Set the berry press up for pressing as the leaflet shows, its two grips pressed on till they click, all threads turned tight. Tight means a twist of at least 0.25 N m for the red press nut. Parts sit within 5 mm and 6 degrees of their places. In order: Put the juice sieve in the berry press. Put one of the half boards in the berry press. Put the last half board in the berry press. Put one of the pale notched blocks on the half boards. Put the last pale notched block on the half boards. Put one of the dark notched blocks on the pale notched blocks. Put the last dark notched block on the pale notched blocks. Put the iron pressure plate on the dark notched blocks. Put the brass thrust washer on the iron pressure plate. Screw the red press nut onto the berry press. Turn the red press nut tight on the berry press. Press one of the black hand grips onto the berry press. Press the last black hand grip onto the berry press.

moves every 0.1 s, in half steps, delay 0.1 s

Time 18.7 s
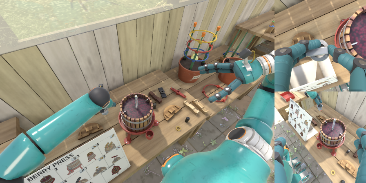C548 R564584335417555509510500599126t500425646i512574647m488574647e653611351 L461635344480587545598515516022t500521644i512493642m488470647e433574255

L598498448498492499500e528470519
L597500449497492501500e535466526
L596502451497492501500e543464533
L597506452497492501500e550466541
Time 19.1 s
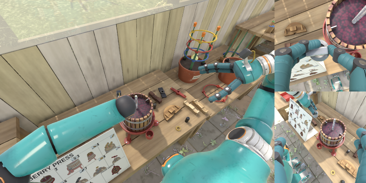C548 R564584335417555509510499599126t500425646i512574647m488574647e653611351 L482635333477587543596515522022t500521644i512493642m488470647e440566260

L598514458497492501500e559468552
L598528465498490499500e569476563
L594542479498490499500e579484572
L585564492497490501500
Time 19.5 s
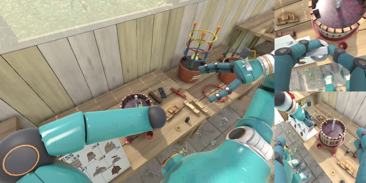C548 R564584335417555509510500599126t500425646i512574647m488574647e653611351 L503641325473588540595516528022t500521644i512493642m488470647e455561274

L570576511497490501500
L556586524498490499500
L541588532498492499500
L529588536500492500500e548552561
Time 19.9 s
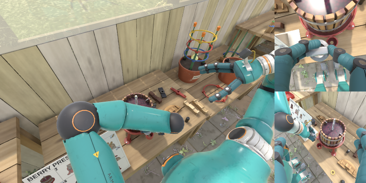C548 R564584335417555509510500599126t500425646i512574647m488574647e653611351 L515658329470588537592517535022t500521644i512493642m488470647e470569291

L518582534500494500500e540550548
L515572527500496500500
L510558517
L505542511
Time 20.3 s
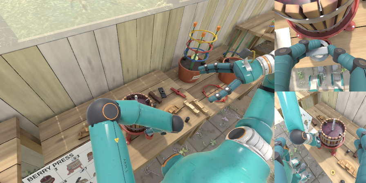C548 R564584335417555509510500599126t500425646i512574647m488574647e653611351 L519674335468588535591518538022t500521644i512493642m488470647e478579300

L501522506
L500508500
hold
hold
L499506504
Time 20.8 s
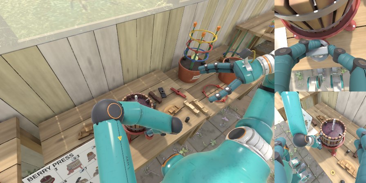C548 R564584335417555509510499599126t500425646i512574647m488574647e653611351 L519677335468588536591517538022t500521644i512493642m488470647e478581302

L498512506502502501500
L499512504
L499508502
L500508500
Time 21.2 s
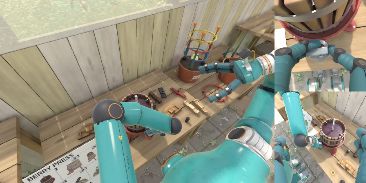C548 R564584335417555509510500599126t500425646i512574647m488574647e653611351 L519679336468588536591518537022t500521644i512493642m488470647e479583302

L500510500
L500514500
L500520500
L500524500
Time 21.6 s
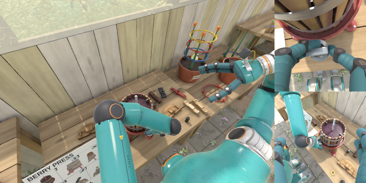C548 R564584335417555509510500599126t500425646i512574647m488574647e653611351 L519682336468588536591518537022t500521644i512493642m488470647e479585303

L500526500
L500526500
L500522500
L500512500
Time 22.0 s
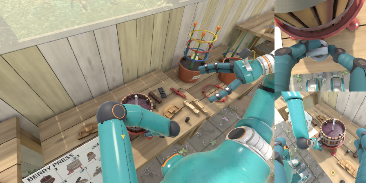C548 R564584335417555509510500599126t500425646i512574647m488574647e653611351 L519687336468588536591518537022t500521644i512493642m488470647e480589305

hold
Lt500481493m500533487
hold
Lt500486495i500500501m500526491
Lt500495499i500500501m500509498
Lt500501500i500499500m500499500
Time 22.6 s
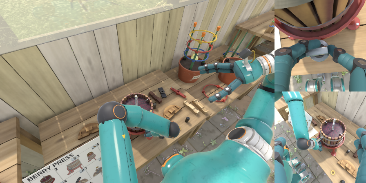C548 R564584335417555509510500599126t500425646i512574647m488574647e653611351 L519688336468587537591517537023t500521644i512492642m488470647e480589305

Lt500502500i500498499m500498500
Lt500503500i500497500m500498500
Lt500504500i500495500m500497500
Lt500513500i500477503m500490499
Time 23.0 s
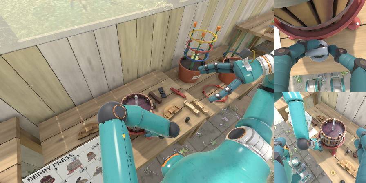C548 R564584335417555509510500599126t500425646i512574647m488574647e653611352 L519688336468588537591518537029t500524645i512489642m488467647e480590305

L500500500i500478504m500492500
Lt500509501i500482504m500497500
Li500491502m500503500
Lm500505500
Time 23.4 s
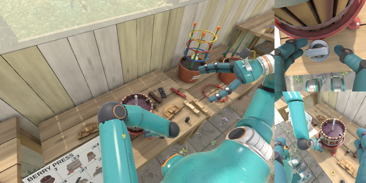C548 R564584335417555509510500599126t500425646i512574647m488574647e653611351 L519688336468588537591518537054t500536645i512468646m488461647e480590305

hold
Li500498500
Li500499500
Lm500501500
R501504503500498500500t500504500i500496500m500496500 L500496500
R500526514500484493500t500512500i500488500m500488500 L503478495e504478493
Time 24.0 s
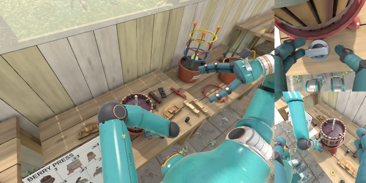C548 R564584335417555509510499600126t500425646i512574647m488574647e653612352 L519688336468588537591518537054t500536646i512466647m488464647e480589305

R500552529499470487500 L504454491
R499570540501460484500t500510499i500490499m500490499 L493436488
R499580545503454481500t500507499i500490499m500490499 L477428487498498499500t500504500i500495500m500496500
R496590548506448477500t500506500i500489500m500489500 L457426485498498496500t500505500i500494500m500495500
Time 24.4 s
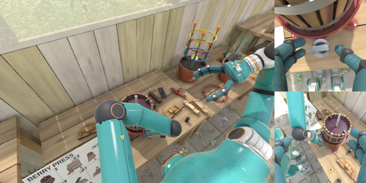C548 R564596341423563490486499599104t500439646i512560647m488560647e650623355 L518678334468588537591517537054t500536646i512465647m488465647e476580300

R497596551508442477500t500506500i500488500m500488500 L438428485496500495500
R496598553511440476500t500506500i500487500m500487500 L425430486496500495500e422452430
R494598552515442478500t500508500i500489500m500489500e481498514 L420432487498498496500
R495598550518442481500t500508500i500495500m500495500e489474509 L420430487498498496500
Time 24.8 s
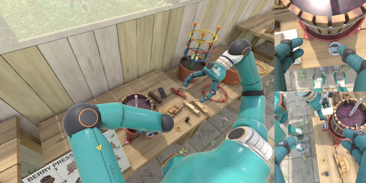C548 R564617352445575464446500584082t500446645i512545646m488545646e645627359 L505662331472589535592515537063t500541646i512460647m488460647e459570286

R497600551519442482500t500509500i500497500m500497500e488466511 L418430486495498497500
R495600550520442485500t500509500e476472518 L420430487495498497500
R496602548522442486500t500509500i500490499m500490499e466484523 L417434487496498495500
R496600548524442490500t500499500i500499500m500499500e467492521 L413440490496498495500
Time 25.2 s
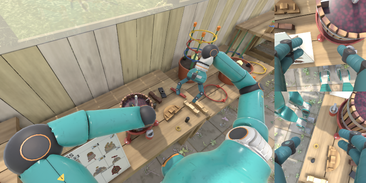C548 R564639362473586457415500553067t500456646i512541646m488541646e640622362 L487647328474591531592513538064t500541646i512460646m488460647e444566266

R496600548526440491500t500507500i500496500m500496500e468494519 L408446493498498496500
R498600547526440493500t500500499i500504501m500504501e469494518 L402468499496498495500
R498600547527442496500t500501500i500503500m500503500e474498514 L398490508494498494500
R499602548527442499500t500498500e483514508 L401520518494498494500
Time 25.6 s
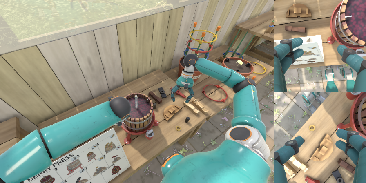C548 R564661373496594466401500512061t500460645i512538647m488538647e634622366 L467638327478593529592509539064t500541646i512460646m488460647e434570251

R500602546525442502500e485530504 L410544526496498495500
R500602546525442505500e492536502 L422566530496498495500
R500598546524442507500 L433576532498498496500
R502588540523446508500 L440582532498498496500
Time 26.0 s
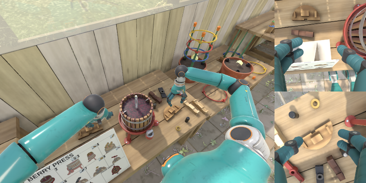C548 R565683384505599484405500469064t500459645i512540646m488540646e631629367 L448649333482595525591507540064t500541646i512460646m488460647e429579252

R503576536519454511500 L443580534498498496500
R503568531515460510500e509532490 L443584534498498496500
R502558526512468508500 L443586534498498496500
R502534516507482504500 L442586533498498496500
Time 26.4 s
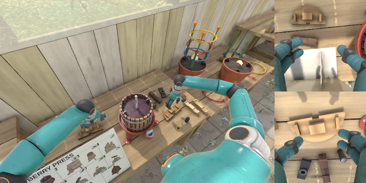C548 R565699391502600498421500439064t500459645i512540646m488540646e633635364 L436667340485596523591505541064t500541646i512460646m488460647e426589259

R501510506503494502500 L442584533498498496500e500548536
L442584533498498496500
R500498500 L444584532498498496500
L445582531499498494500
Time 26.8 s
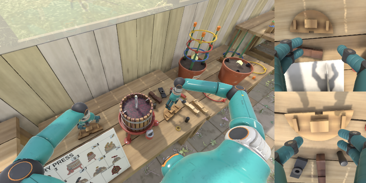C548 R565702393500600500424500435064t500459645i512540646m488540646e633636364 L423685347488597520591502542064t500541646i512460646m488460647e427601267

L448574530
L457560524499500497500
L470544516
L484522509
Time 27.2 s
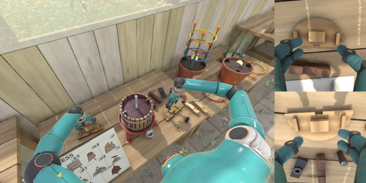C548 R565701393500600500424500435064t500459645i512540646m488540646e633636364 L413700353491598519590500543064t500541646i512460646m488460647e429614274

hold
hold
hold
R505516496500498500500
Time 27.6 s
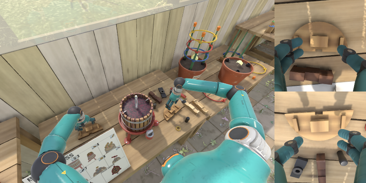C548 R565701393500600500424500435064t500459645i512540646m488540646e633636364 L412702354491598519590500543064t500541646i512460646m488460647e429615274

R509532494
R509540494
R506538494
R502536497
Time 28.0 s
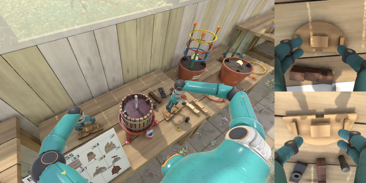C548 R566708392500600500425500434064t500459645i512540646m488540646e634639363 L412702354491598519590500543064t500541646i512460646m488460647e429615274

R501534498t500503500i500497500m500497500
R500530500t500507500i500495500m500495500
R502526501t500502500i500497500m500497500
R501516498t500509499i500493500m500493500
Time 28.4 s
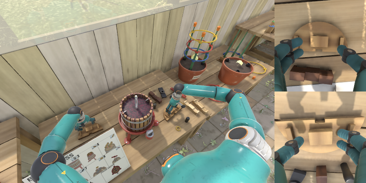C548 R567715392500600500425500434057t500463645i512538646m488538646e634642362 L412702354491598519590500543064t500541646i512460646m488460647e429615274

Rt500498500i500501500m500501500
Ri500501500m500501500
R500500500t500503500i500496500m500496500
Rt500507500i500489500m500489500
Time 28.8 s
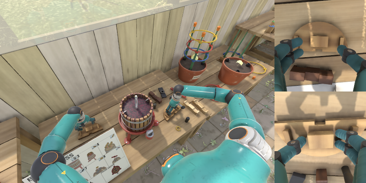C548 R567716391500600500425500434056t500463645i512536646m488536646e634642362 L412702354491598519590500543064t500541646i512460646m488460647e429615274

Rt500503500i500498500m500498500
Rt500511498i500492499m500492499
Rt500520494i500487496m500487496
Rt500526490i500480494m500480494
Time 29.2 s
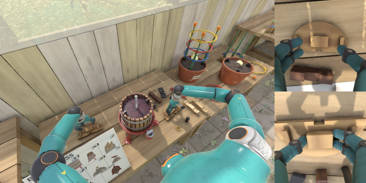C548 R567716391500600500425500434043t500470645i512530646m488530646e634642362 L412702354491598519590500543064t500541646i512460646m488460647e429615274

R499498502t500524491
R499484502t500526491i500479494m500479494
R500468500
R500458500
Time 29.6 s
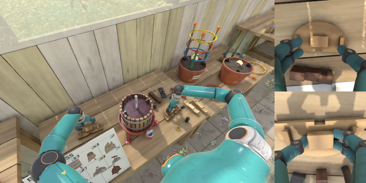C548 R567714392500600500425500434041t500471644i512529646m488529646e634641363 L412702354491598519590500543064t500541646i512460646m488460647e429615274

R500458500
R500472500
hold
hold
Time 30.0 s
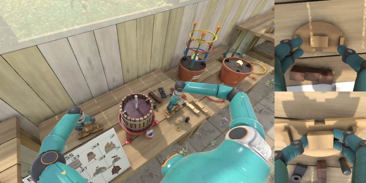C548 R567707391500600500425500434041t500471644i512529646m488529646e635638363 L412702354491598519590500543064t500541646i512460646m488460647e429615274

hold
R501480488500514500500
R502458472500532500500
R502438458500548500500
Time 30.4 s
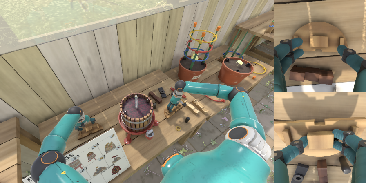C548 R567703389500600500418500443041t500471644i512529646m488529646e636636363 L412702354491598519590500543064t500541646i512460646m488460647e429615274

R504428447500558500500
R505422446500562500500
R504422445498564499500
R504420445498566499500
